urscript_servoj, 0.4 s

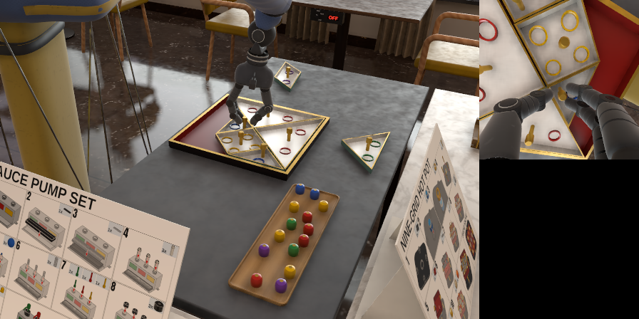R joints 82 39 -113 115 -68 -11 -9, 563 -177 55, -12 1 -99, -99 11 12, 21, tips 0 -22 177, 15 21 178, -15 21 178. Torso joints 834. Base. Camera 590 -1496 737, -3 85 -53, 100 5 2
servoj([1.4366, 0.6762, -1.9790, 2.0090, -1.1892, -0.1850, -0.1615])
rq_move(221)
set_thumb([0.000, -0.022, 0.177])
set_index([0.015, 0.021, 0.178])
set_middle([-0.015, 0.021, 0.178])
set_torso([0.834])
set_base([0.000, 0.000, 0.0000])

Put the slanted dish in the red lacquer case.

servoj([1.4509, 0.6788, -1.9709, 2.0234, -1.2029, -0.1732, -0.1485])
rq_move(216)
set_thumb([0.000, -0.024, 0.176])
set_index([0.015, 0.022, 0.178])
set_middle([-0.015, 0.023, 0.178])
set_base([0.000, 0.000, 0.0004])
